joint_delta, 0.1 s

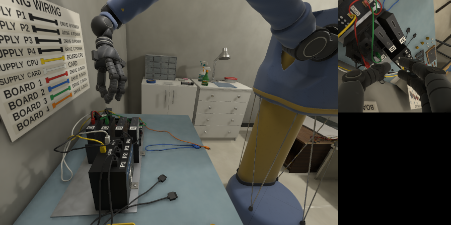R joints 161 58 86 71 77 35 92, 272 -1058 1056, 53 19 -82, 49 72 49, 15, tips 0 -19 177, 15 17 178, -15 18 178. Torso joints 685. Base. Camera 787 -902 1231, -91 9 -41, 7 100 7

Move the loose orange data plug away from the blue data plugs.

R503504500493503506505499t500500500i500500500m500500500 B500500500
